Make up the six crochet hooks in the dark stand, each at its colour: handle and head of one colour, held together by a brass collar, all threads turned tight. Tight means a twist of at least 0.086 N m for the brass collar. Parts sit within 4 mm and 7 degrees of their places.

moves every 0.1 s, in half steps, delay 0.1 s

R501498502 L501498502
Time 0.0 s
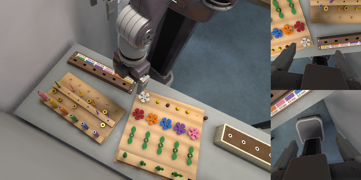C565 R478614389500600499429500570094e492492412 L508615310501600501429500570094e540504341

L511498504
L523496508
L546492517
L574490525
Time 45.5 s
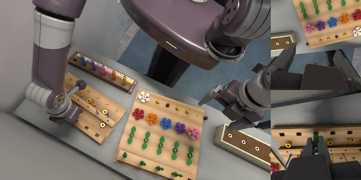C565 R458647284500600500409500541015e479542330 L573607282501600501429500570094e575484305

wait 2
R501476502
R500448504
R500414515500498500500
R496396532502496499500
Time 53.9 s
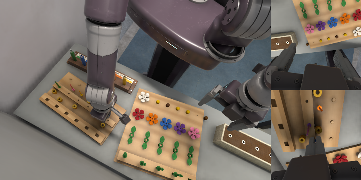C565 R488650290500600500543500590004e496536330 L573607281501600501429500570094e575484304

R487408530
R472412556
R457430582
R447452599
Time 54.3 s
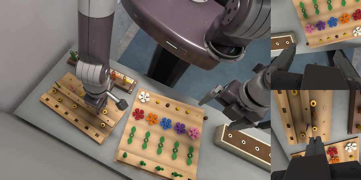C565 R483633300500600499543501590004e494519340 L573607282501600501429500570094e575484304

R444468609
R443480611
R443484611
R443484611
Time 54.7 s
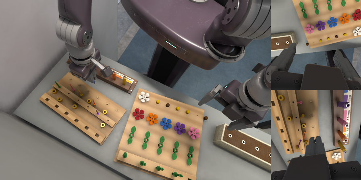C565 R470627325501600499543501590004e487510353 L573607282501600501429500570094e575484304

R443484611e473478568 Le499500498
R444488609
R449492600
R461504577
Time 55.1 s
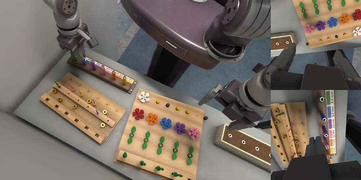C565 R460625344500600499543501590004e481506367 L573607282501600501429500570094e575484304

R474514550
R487514525
R496506511500500500500
hold
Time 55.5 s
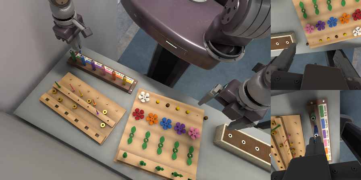C565 R456628351500600500543500590004e478507369 L573607282501600501429500570094e575484304

hold
R501506502
R501516502
R500518500
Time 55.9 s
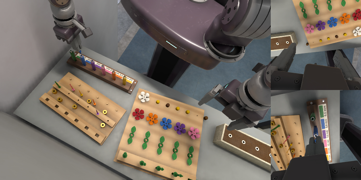C565 R456629351500600500543500590004e477508369 L573607282501600501429500570094e575484304

R500516500
R501516502
R502520504
R501518502
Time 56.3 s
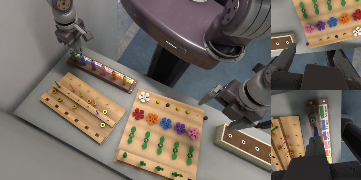C565 R456633351500600500543500590004e475511367 L573607282501600501429500570094e575484304

R500510500
hold
R501500502
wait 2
R501500502500500500514
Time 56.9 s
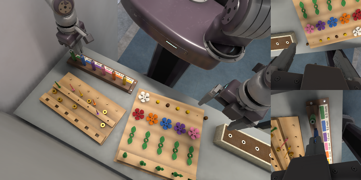C565 R456635351500600500543500590004e474512366 L573607282501600501429500570094e575484304

hold
hold
hold
R501488502
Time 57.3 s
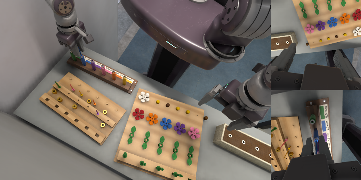C565 R456635351500600500543500590018e474513366 L573607282501600501429500570094e575484304

R501470502
R500442500
R500414500
R503414481500488500500
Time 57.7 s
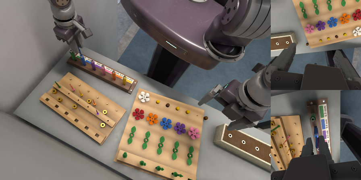C565 R456624351500600500543500590018e480504371 L573607282501600501429500570094e575484304

R503440446500468500500
R502480414502454499500
R502518399502450499500
R503546394499450498500
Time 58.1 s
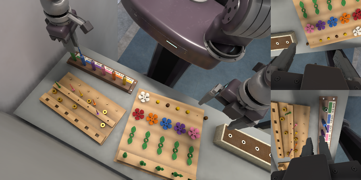C565 R457618336500600501516499599018e482504364 L573607282501600500429500570094e575484304

R503558396497450499500
R506566408497450499500
R506574423497450499500
R505574446497450499500
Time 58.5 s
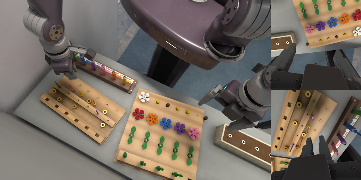C565 R457631316500600501481499598018e479517349 L573607282501600500429500570094e575484304

R503564471498450501500
R500542489496460502500
hold
R501502502498494501500
